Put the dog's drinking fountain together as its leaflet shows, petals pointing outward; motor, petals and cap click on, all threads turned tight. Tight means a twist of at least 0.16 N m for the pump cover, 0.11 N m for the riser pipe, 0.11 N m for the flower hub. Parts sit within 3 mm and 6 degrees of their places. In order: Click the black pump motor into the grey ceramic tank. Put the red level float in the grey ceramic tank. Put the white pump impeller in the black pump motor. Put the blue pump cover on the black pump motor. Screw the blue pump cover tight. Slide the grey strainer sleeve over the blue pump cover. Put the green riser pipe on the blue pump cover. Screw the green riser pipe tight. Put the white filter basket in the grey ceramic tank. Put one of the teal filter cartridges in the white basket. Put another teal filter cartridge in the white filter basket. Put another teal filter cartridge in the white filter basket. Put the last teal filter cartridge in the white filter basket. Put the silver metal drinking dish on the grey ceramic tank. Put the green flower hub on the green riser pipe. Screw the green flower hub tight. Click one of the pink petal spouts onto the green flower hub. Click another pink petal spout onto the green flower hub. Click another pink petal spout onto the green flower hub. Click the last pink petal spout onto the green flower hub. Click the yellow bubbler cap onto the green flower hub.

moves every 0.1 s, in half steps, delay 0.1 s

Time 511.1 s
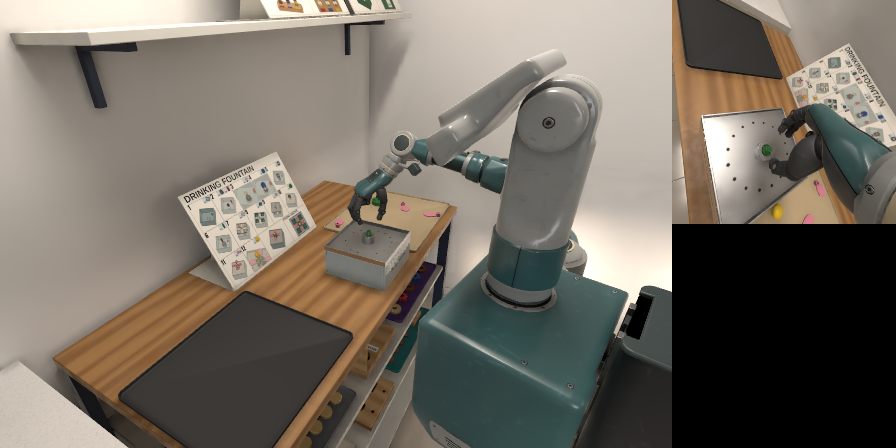C528 R516627491498600501404498474044t515517624i524576625m507577625r490540566l478540558e602588449

Rl500499501
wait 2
B500498500
B501494500
B503488500
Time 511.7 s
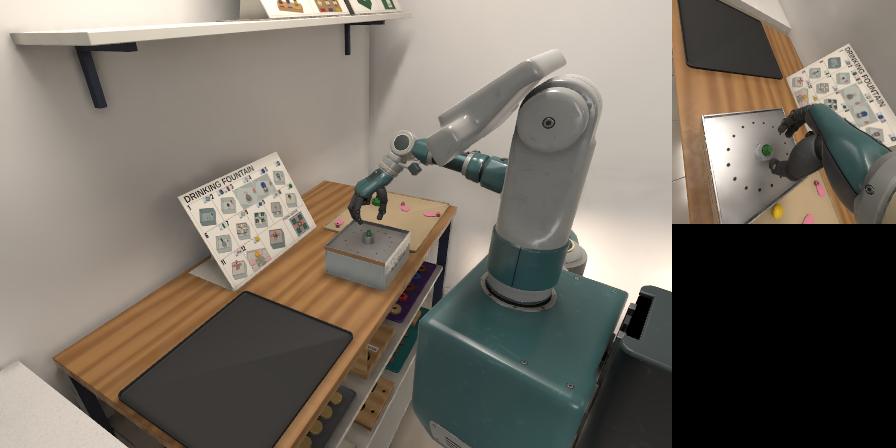C528 R516627491498600501404498474044t515517624i524576625m507577625r490540566l478539559e603588449

B504483500
B505478500
B506473500
B507468500
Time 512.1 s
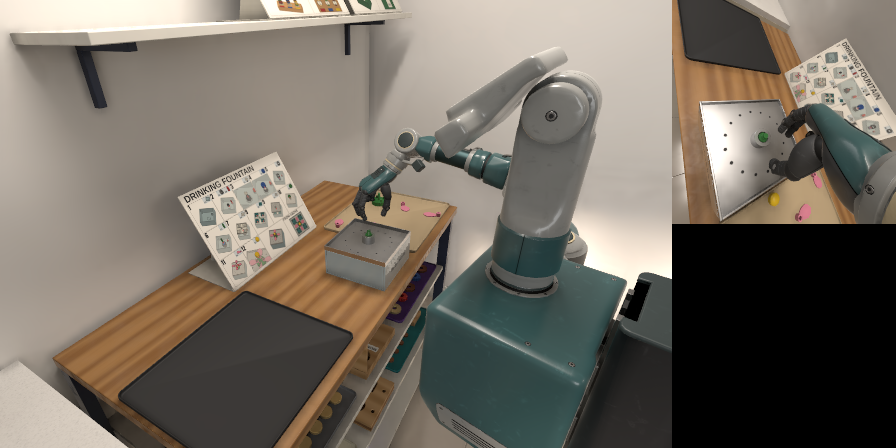C528 R520627498498600501404498474044t515517624i524576625m507577625r490540566l478539559e606588454

B508464500
B508460500
B509457500
B510455500
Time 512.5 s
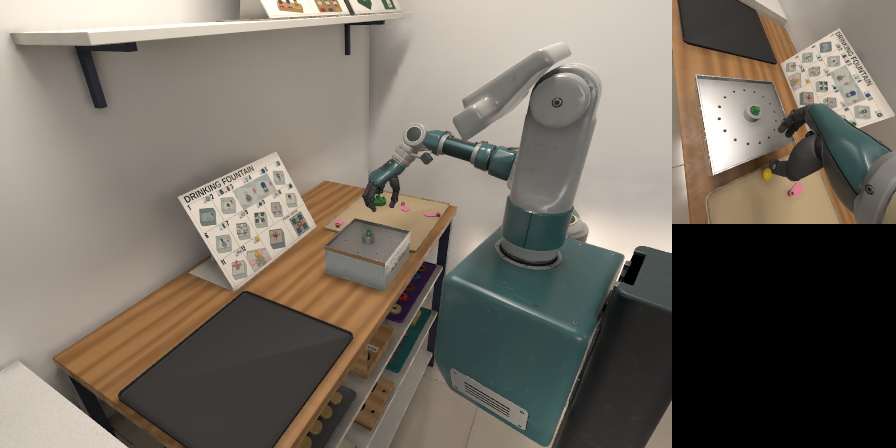C528 R527627510498600501404498474044t515517624i524576625m507577625r490540566l478539559e614588468

B510453500
B510451500
B511449500
B511449500
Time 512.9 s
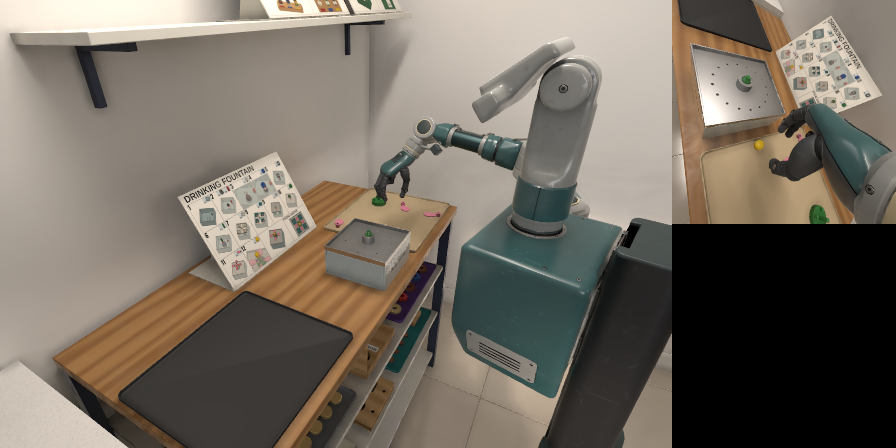C528 R539627530498600501404498473044t515517624i524576625m507577625r490540566l478539559e624588485

B511450500
B511451500
B510452500
B510453500
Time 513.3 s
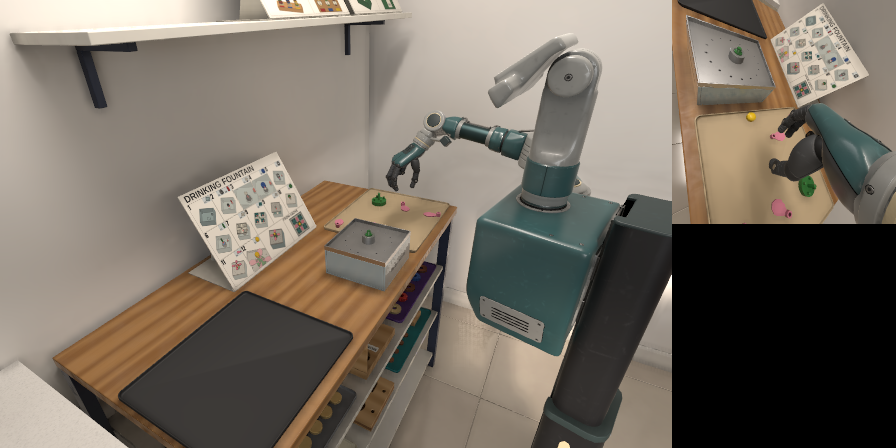C528 R550627549498600501404498473044t515517624i524576625m507577625r490540566l478539559e635588504

B509456500
B509459500
B508463501
B507467500
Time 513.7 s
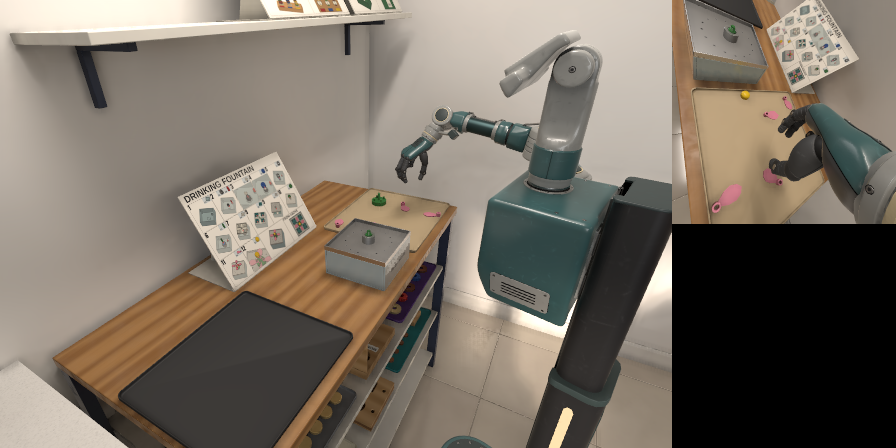C528 R559627563498600501404498474044t515517624i524576625m507577625r490540566l478539559e645588521

B506472500
B505477500
B504482500
B503487500
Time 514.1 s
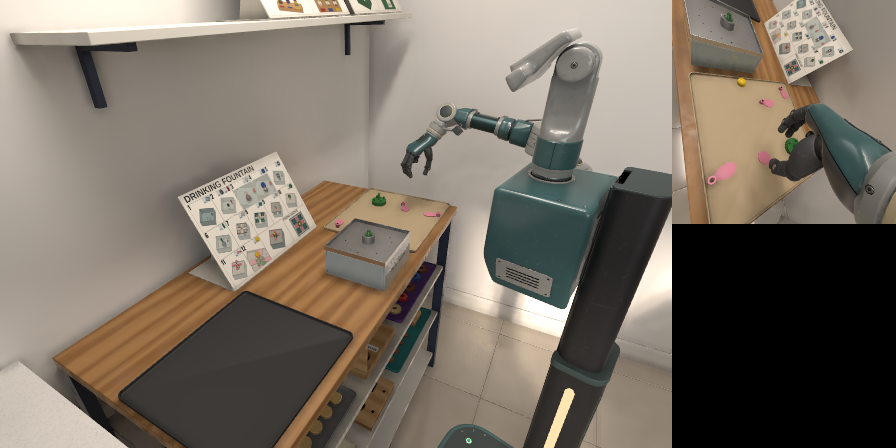C528 R566627575498600501404498473044t515517624i524576625m507577625r490540566l478539559e652588532

B502492500
hold
hold
hold
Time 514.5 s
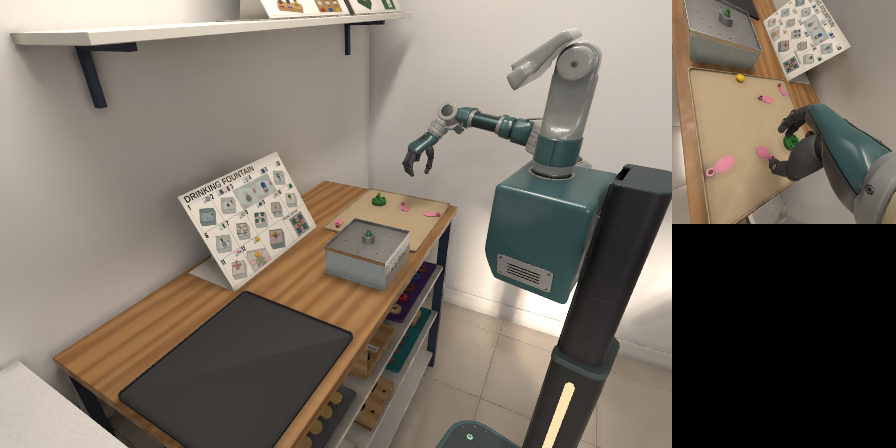C528 R567627577498600501404498473044t515517624i524576625m507577625r490540566l478539559e654588535

hold
hold
R487502507500506500500t500496500i500504500m500504500
R469508515500514500500t500490500i500509500m500509500
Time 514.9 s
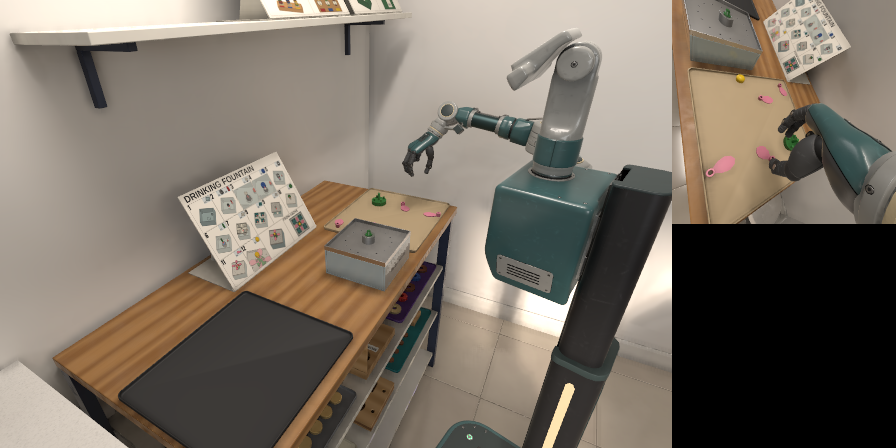C528 R567627577498600501404498473044t515517624i524576625m507577625r490540566l478539559e653588535

R443526530500524500500t500487500i500513500m500513500
R427544540500532498500
R418554546500538498500
R419556548500538500500
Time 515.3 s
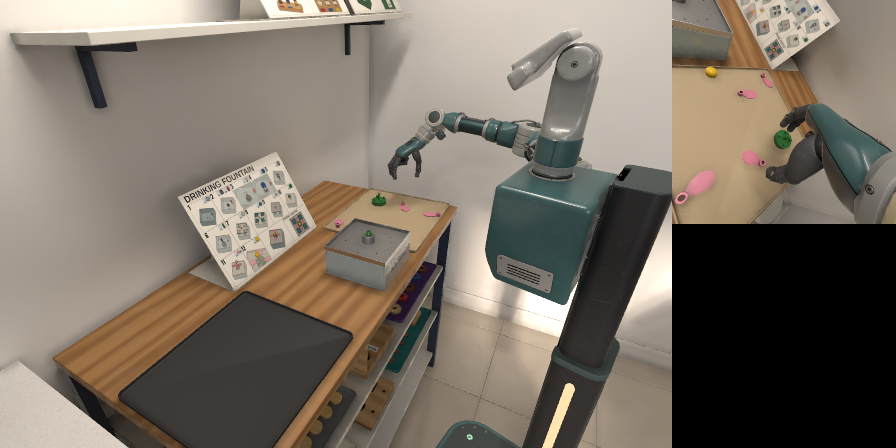C528 R554634585499600500400499493070t515505624i524590625m507590625r490540566l478539559e644590538

R421558547500538502500e416512509
R426558542500536500500e413512504
R440550534502528500500e425520497
R458542522502520500500
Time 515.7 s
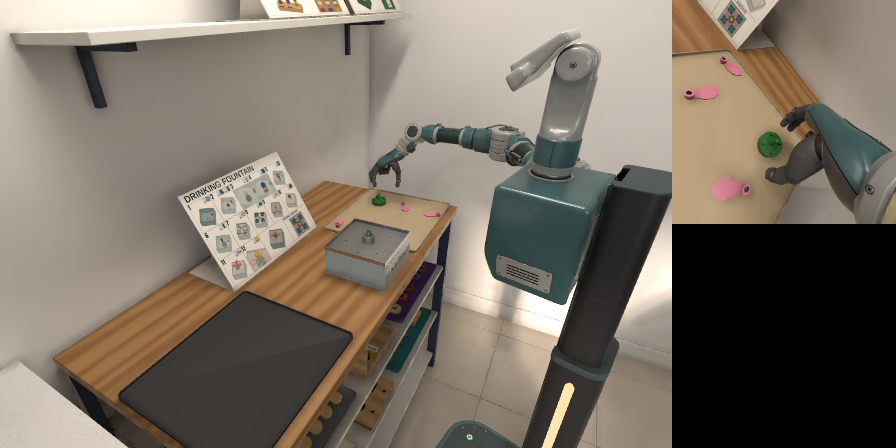C528 R537647595499600498402500519072t515504624i524590625m507590625r490540566l478539559e626593540

R480524511
R494508501502504501500
hold
hold
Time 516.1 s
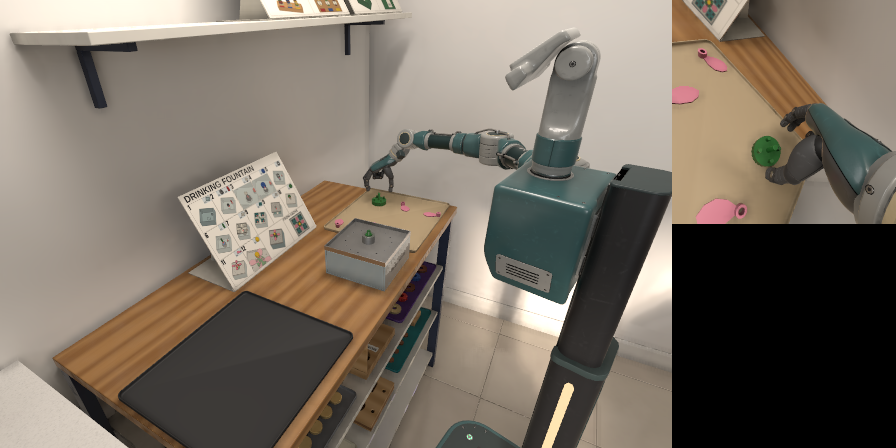C528 R533652597499600499403499525072t515504624i524590625m507590625r490540566l478539559e619596539

R501514496502500500500
R501530494
R501538494
R499536496t500503500i500497500m500497500
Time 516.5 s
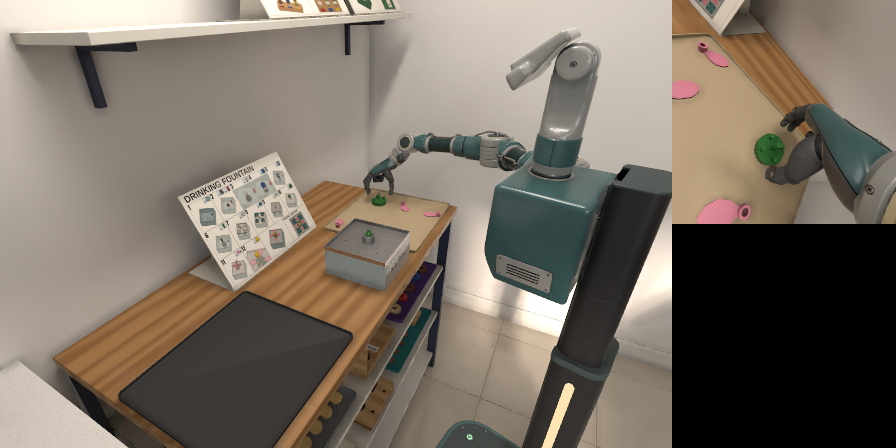C528 R533656597499600500403499525072t515504624i524590625m507590625r490540566l478539559e619597539

R501534496t500509500i500492500m500492500
R501530496t500512500i500488500m500488500
R501516496t500504500i500499500m500498500
Rt500507500i499498500m500498500r500501498l501501498
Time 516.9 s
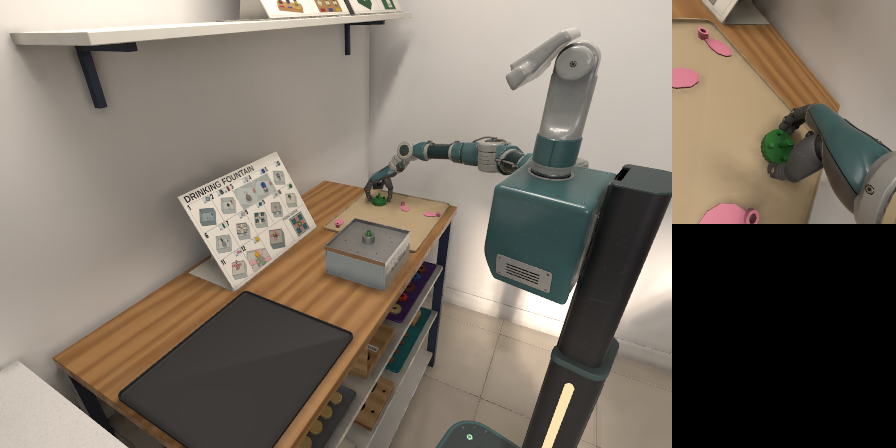C528 R533663597499600500403499525054t515512625i524581625m507581625r490540566l478539559e618601539

R501500496t500507500i499498500r500500497
Rt500508499i500495499m500496499r500500497l501501497
Rt500508499i500495500m500495499r500500497
Ri500495500r500500497l500500498
Rr500500497l500500498
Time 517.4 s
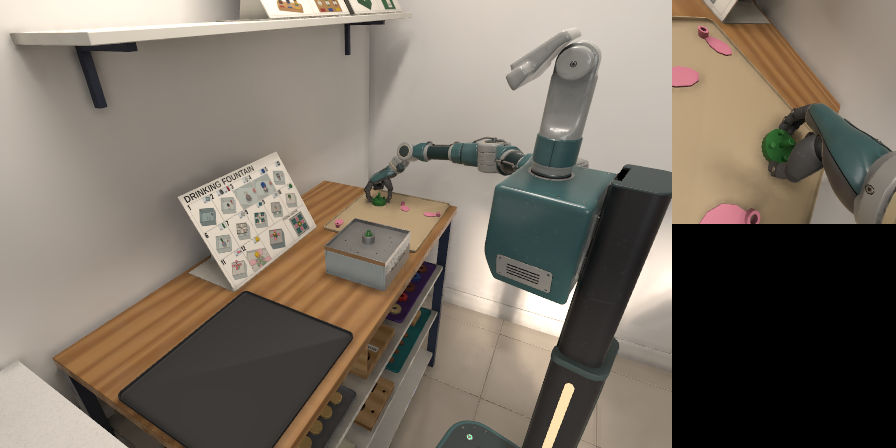C528 R533663597499600500403499525053t515514624i524581625m507582625r490540562l479540556e618602538

Rt501509499r500500497l500500498
Rr500501497l500501498
hold
Rr500501498l500501498
hold
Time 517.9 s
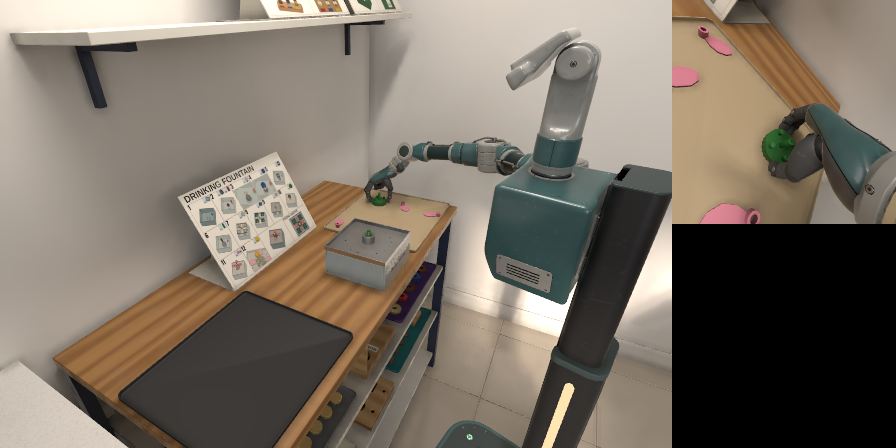C528 R533663597499600500403499525053t515514624i524581626m507581625r490541558l478541553e618602538

hold
R501498494r499501499l500501499
hold
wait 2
R500478490500496500500
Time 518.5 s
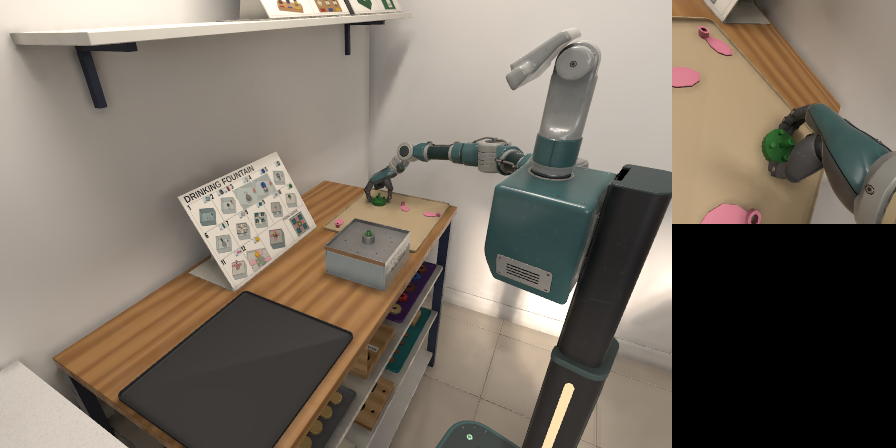C528 R533663597499600500403499525053t515514624i524581626m507581625r490542556l478542551e618602538

R497456480500490500500
R496448464502480500500
R494456448502468500500e511482504
R490466439500462500500e503486503
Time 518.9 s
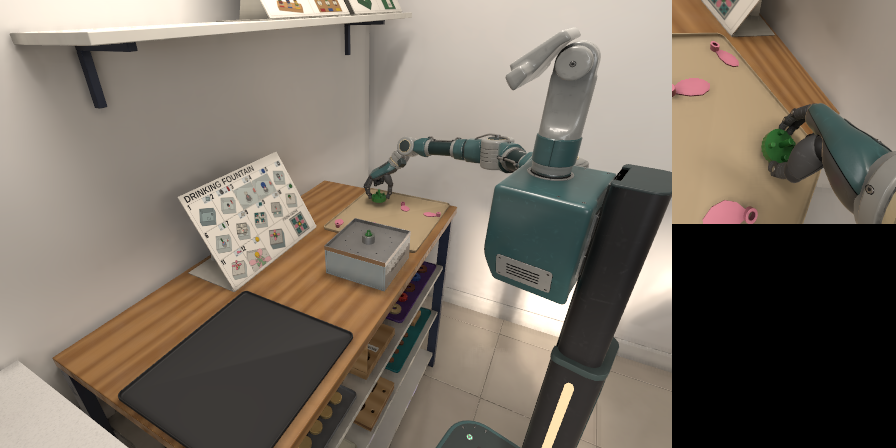C528 R533657593499600500402499518053t515514624i524581626m507581625r490542556l478542551e621599539

R489470437500462500500
R489476437500462498500
R489476437498460499500
R489480437498460500500
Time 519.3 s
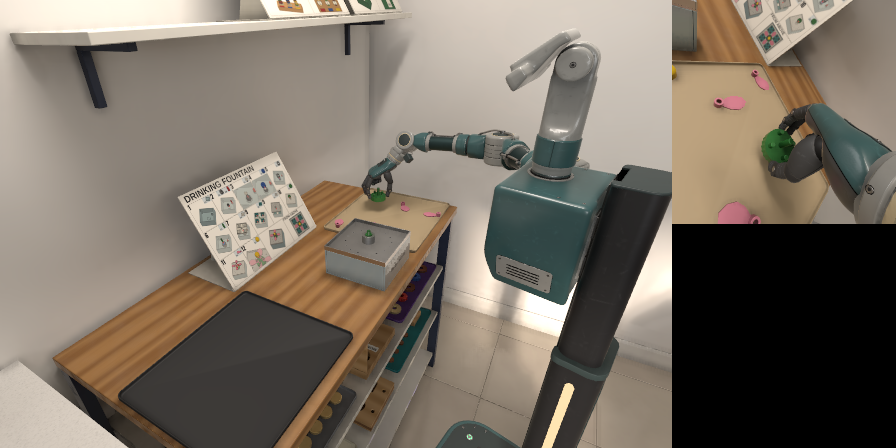C528 R531651581499600501400499490053t515514624i524581626m507581625r490542556l478542551e623596539

R489482437500462500500
R492482438500462500500
R489480437498460500500
R489480437498460500500
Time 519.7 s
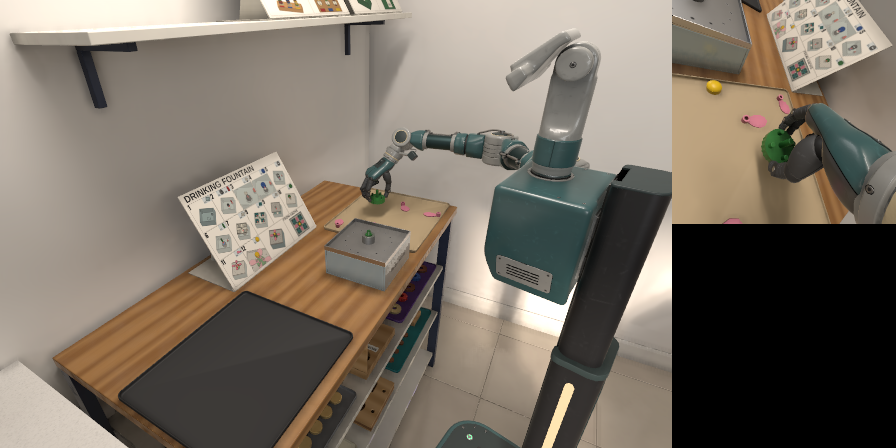C528 R529647568499600501407500462053t515514624i524581626m507581625r490542556l478542551e622596539

R489482437500462498500e479492499
R491482436500462500500
R491482436500462500500
R492482438500462500500
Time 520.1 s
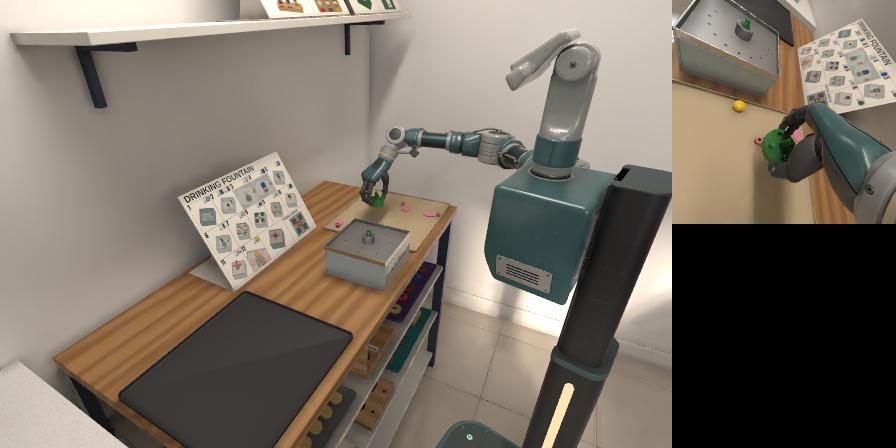C528 R527643557499600500420500440053t515514624i524581626m507581625r490542556l478542551e618595539

R489480437500462498500
R489482437500460498500
R489482437500460500500
R489482437500462500500e468492495
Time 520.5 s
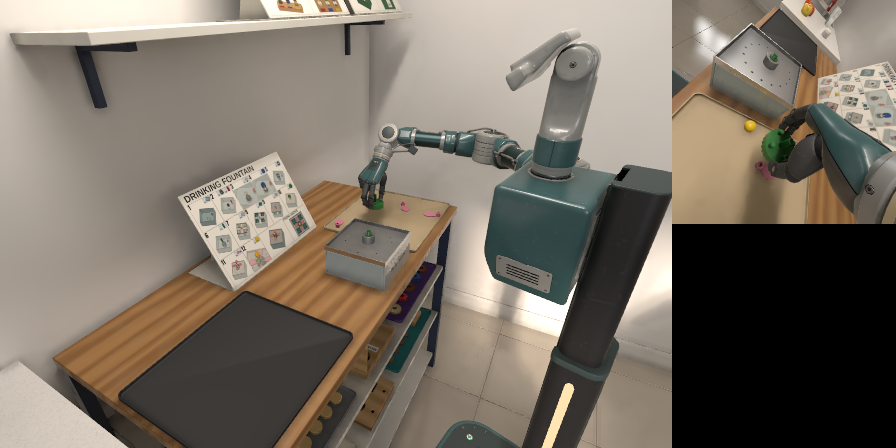C528 R525640544500600500440500420053t515514624i524581626m507581625r490542556l478542551e613595539

R489480437500462500500e464490494
R491480436500462498500e461492493
R491482436500462498500e459496491
R492482438500462500500e459496491
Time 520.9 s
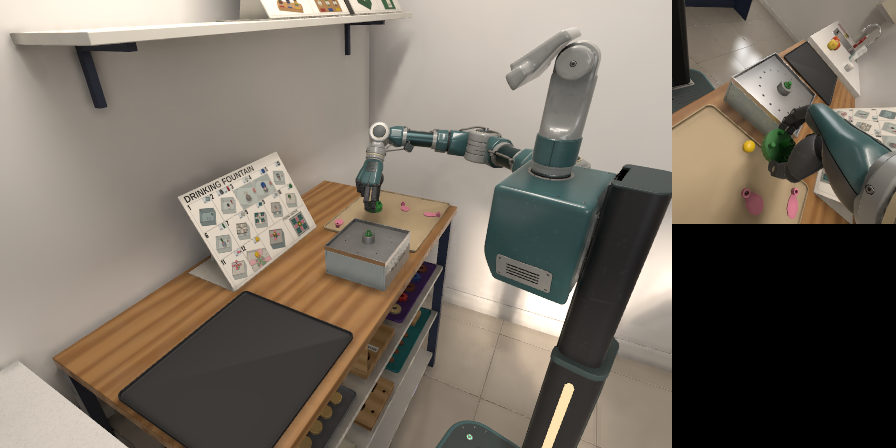C528 R523636530499600500469500405053t515514624i524581626m507581625r490542556l478542551e607593538

R490482439498462500500e458492489
R489482437500460500500
R489482437500460500500
R491484436500462498500
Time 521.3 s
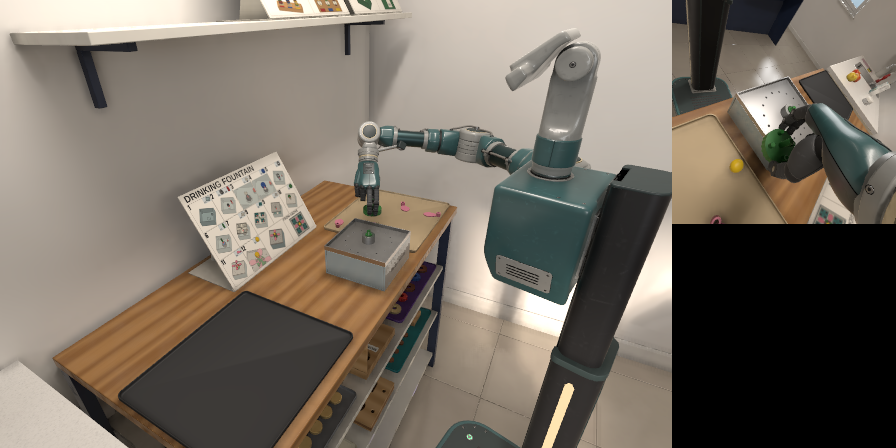C528 R521632517499600500497500400053t515514624i524581626m507581625r490542556l478542551e598591535

R491484436500462498500
R489484437500462500500
R489488437500462500500
R492492438500462500500e451490476
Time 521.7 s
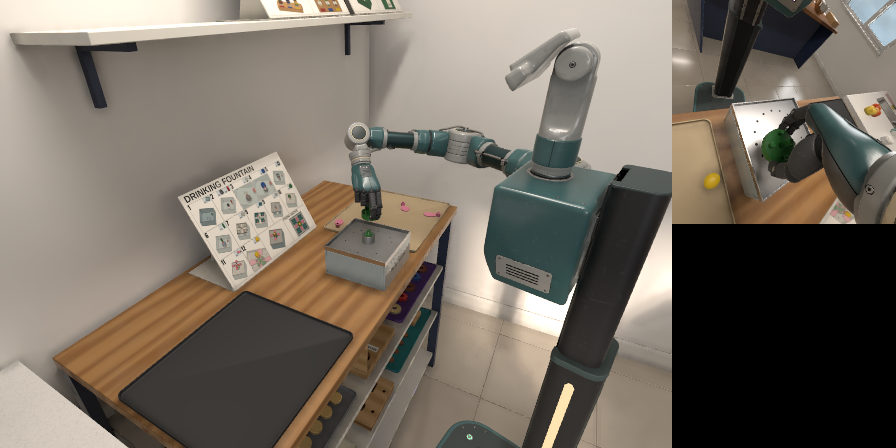C528 R519629504500600500526500403053t515514624i524581626m507581625r490542556l478542551e589591532

R492498440500464500500
R493510452500472500500
R494520466500480500500
R498514482500490500500
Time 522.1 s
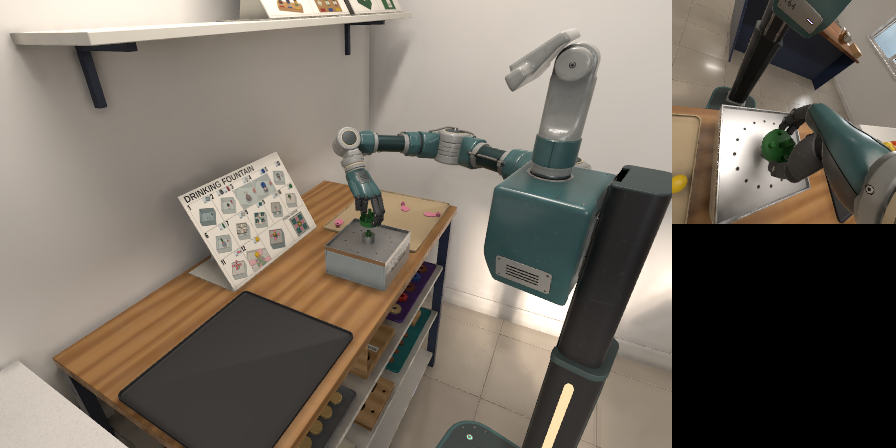C528 R517629493500600500549500413053t515514624i524581626m507581625r490542556l478542551e580590527

hold
hold
R501500498500500500500
hold
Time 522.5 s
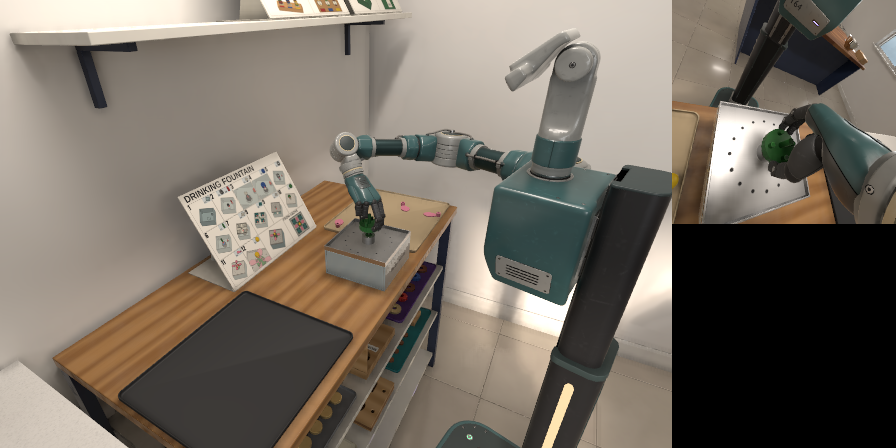C528 R517631491500600500553500415053t515514624i524581626m507581625r490542556l478542551e579591526

R498506499
R498514499
R498518499
R500518498
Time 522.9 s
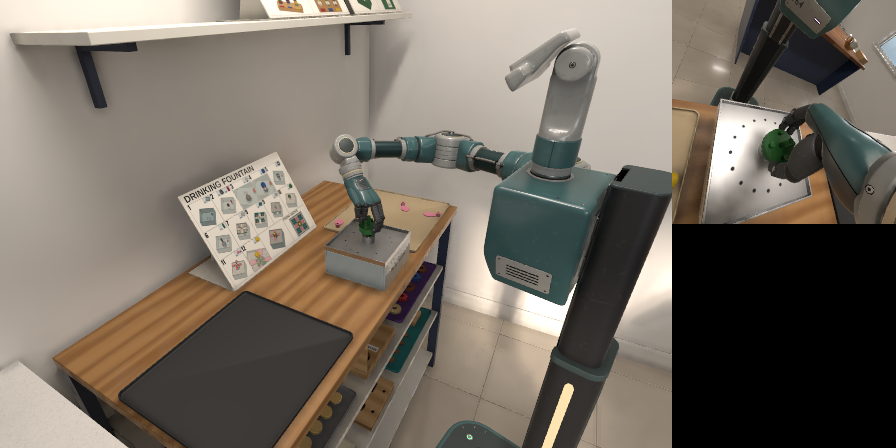C528 R517633491500600500553500415053t515514624i524581626m507581625r490542556l478542551e579592526

R501512496500500500500
R501504496
hold
hold
R501500498500546500500t501509499i498494499r500501500
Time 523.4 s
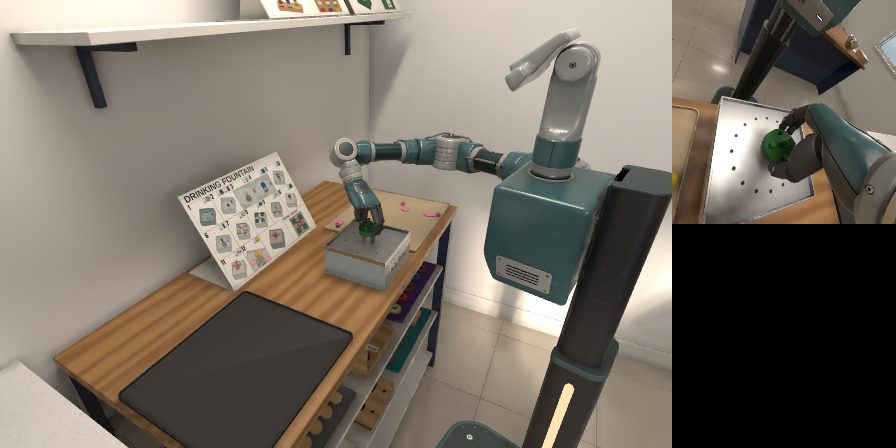C528 R517635491500600500553500415053t515514624i524581626m507581625r490542556l478542551e579593526

R501500496502592500500t501510499m500495500e573508540
R503500497500610500500m500496500
R501500498500612502500e596496541
R501500496500614502500
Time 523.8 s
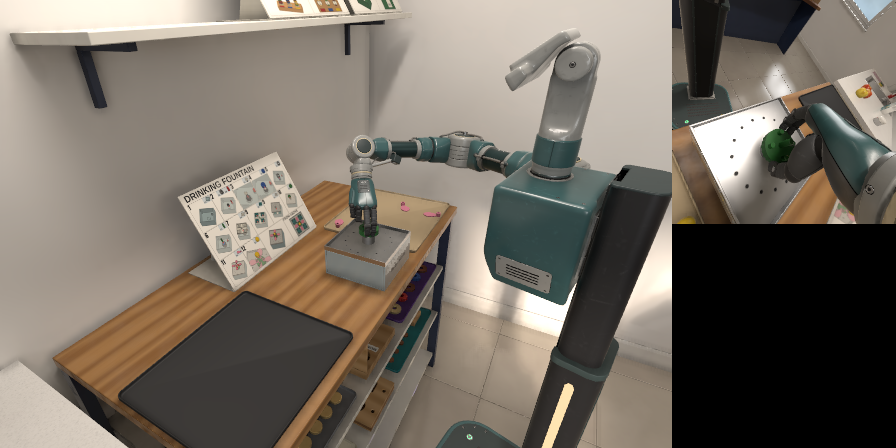C528 R517635491500600500494500400052t515514624i523581625m506581625r490543556l478542551e591594532

R501500496500610502500e586476527
R501500496499600502500e568462519
R501500496499590502500
R501500496500584500500
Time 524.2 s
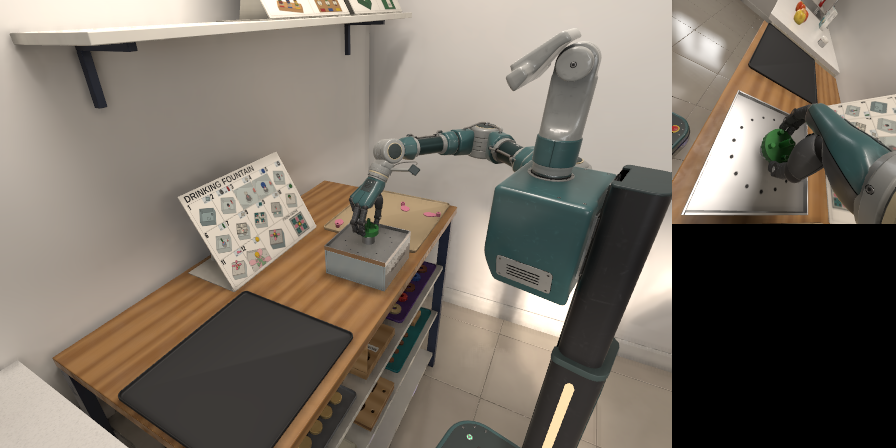C528 R517635491500600500432500427052t515514624i523581625m506581625r490543556l478542551e608589538

R501500496500582500500
R499500496500580502500e502496500
R501500496502584501500
R499500496502590500500
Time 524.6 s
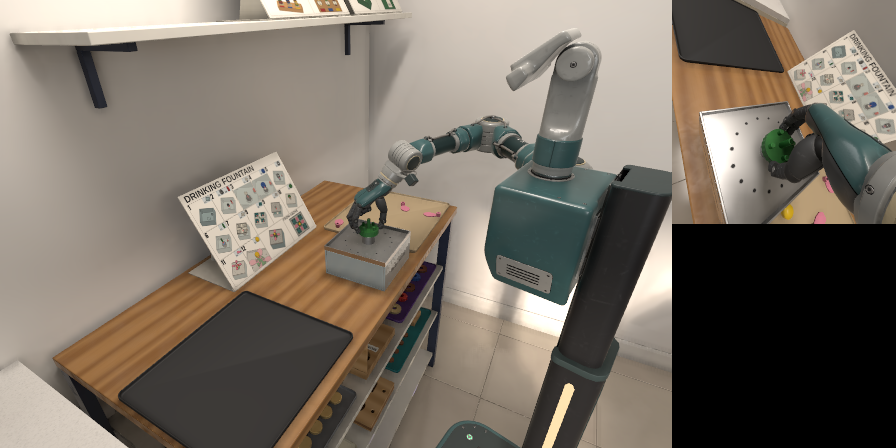C528 R517635491500600499401499486052t515514624i523581625m506581625r490543556l478542551e612584539

R499500494502594500500
R499500496500602500500
R499500496502610500500e404494469
R499500496502612500500
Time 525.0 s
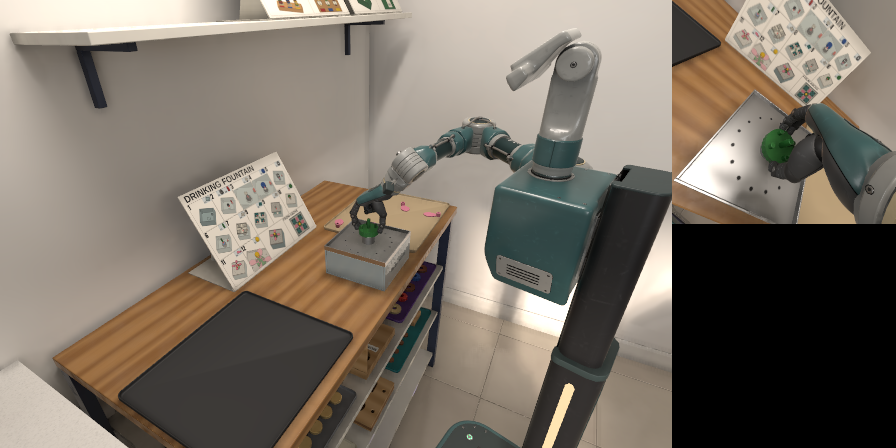C528 R517635491499600498416500554053t515514624i523581625m506581625r490543556l478542551e602584536

R499500494501612498500e396466448
R499500494501614498500e404422438
R499500496503604497500e419412435
R499498496503564497500
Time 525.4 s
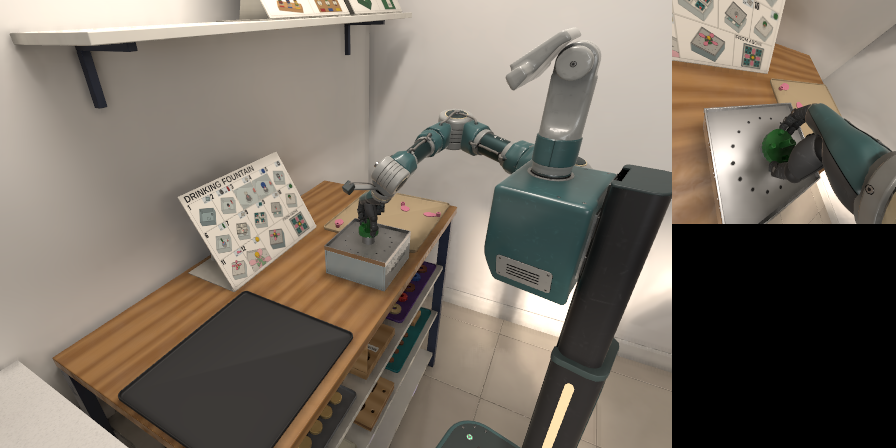C528 R517636491499600499482501598053t514514624i523581625m506581625r490543556l478542551e581576526

Re484482483
hold
hold
R500500498500504498500t502507500i500496500m500496500e497494497
